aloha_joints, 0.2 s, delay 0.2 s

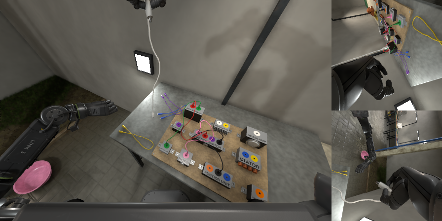R joints 136 28 -89 92 -51 59 136, 439 40 582, 55 16 -82, -25 97 1, 0, tips 15 30 89, 15 48 91, 5 38 53, -9 36 47, -18 35 42. L joints -3 58 4 120 -84 46 73, 492 266 218, 86 -13 -50, 15 99 0, 7, tips 14 -26 91, 15 -53 92, 5 -36 62, -8 -34 55, -18 -33 50. Torso joints 822. Base. Head 0 50. Camera 130 2 622, 64 0 -77, 0 -100 0
[-0.058, 1.021, 0.072, 2.089, -1.474, 0.808, 1.279, 0.08, 0.014, -0.026, 0.091, 0.015, -0.053, 0.092, 0.005, -0.036, 0.062, -0.008, -0.034, 0.055, -0.018, -0.033, 0.050, 2.366, 0.492, -1.555, 1.608, -0.886, 1.034, 2.366, 0.01, 0.015, 0.030, 0.089, 0.015, 0.048, 0.091, 0.005, 0.038, 0.053, -0.009, 0.036, 0.047, -0.018, 0.035, 0.042, 0.822, 0.000, 0.000, 0.000, 0.001, 0.873]

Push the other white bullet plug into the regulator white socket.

[-0.057, 1.023, 0.072, 2.090, -1.474, 0.809, 1.283, 0.08, 0.014, -0.025, 0.091, 0.014, -0.053, 0.092, 0.006, -0.036, 0.062, -0.008, -0.034, 0.055, -0.018, -0.033, 0.049, 2.345, 0.710, -1.516, 1.840, -1.110, 0.826, 2.269, 0.00, 0.017, 0.045, 0.081, 0.019, 0.035, 0.083, 0.005, 0.038, 0.053, -0.009, 0.036, 0.046, -0.018, 0.035, 0.043, 0.821, 0.000, 0.000, 0.000, -0.002, 0.874]
